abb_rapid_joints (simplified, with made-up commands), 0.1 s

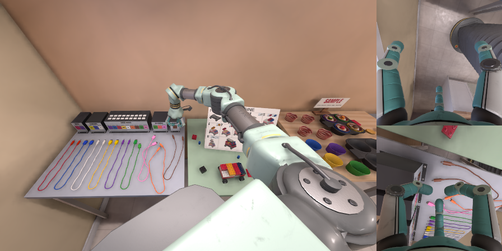R joints 80 29 -97 53 -116 90 42, 630 -275 144, 0 1 -100, -72 69 1, 26, tips 0 -23 131, 17 10 131, -18 10 131. L joints 129 86 -94 131 -127 150 -88, 270 409 428, 0 0 -100, 25 -97 0, 142, tips 0 82 147, 71 -41 147, -71 -41 147. Torso joints 467. Base. Head -31 45. Camera 96 -40 725, 60 -36 -71, -51 -86 0
T_ROB_R: MoveAbsJ [80.2,28.7,-96.7,53.1,-116.0,89.6,42.2], v10, fine, tool0;
T_ROB_R: g_MoveTo 25.6;
T_ROB_R: Set_thumb [0.0,-22.6,131.1];
T_ROB_R: Set_index [17.0,9.9,130.6];
T_ROB_R: Set_middle [-17.5,10.2,130.7];
T_ROB_L: MoveAbsJ [128.6,86.5,-94.3,130.7,-126.8,150.3,-87.8], v10, fine, tool0;
T_ROB_L: g_MoveTo 142.1;
T_ROB_L: Set_thumb [0.0,82.0,146.6];
T_ROB_L: Set_index [71.1,-41.0,146.5];
T_ROB_L: Set_middle [-71.1,-41.0,146.5];
Set_torso [467.0];
Set_base [0.0,0.0,0.0];
Set_head [-30.9,45.1];

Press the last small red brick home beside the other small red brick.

T_ROB_R: MoveAbsJ [76.3,30.8,-98.0,46.4,-112.1,83.6,9.2], v400, fine, tool0;
T_ROB_R: g_MoveTo 31.8;
T_ROB_R: Set_thumb [0.0,-23.9,132.9];
T_ROB_R: Set_index [20.6,12.3,132.7];
T_ROB_R: Set_middle [-20.8,11.8,132.8];
T_ROB_L: MoveAbsJ [128.6,86.5,-94.2,130.9,-126.7,150.4,-87.8], v10, fine, tool0;
Set_base [0.1,0.1,0.0];
